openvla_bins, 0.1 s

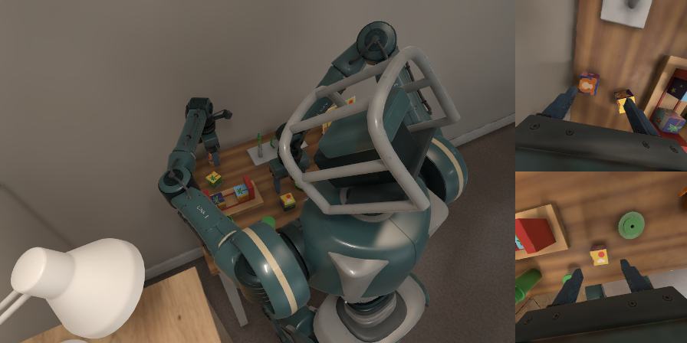R 98 42 1045, 6 65 76, 92 -33 21, 68. L -159 -67 1177, 7 61 79, 36 72 -59, 86. Base. Camera 969, -6 -61 -79

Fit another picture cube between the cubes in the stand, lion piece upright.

128 131 129 131 130 130 158 128 128 128 128 128 128 200 128 128 128
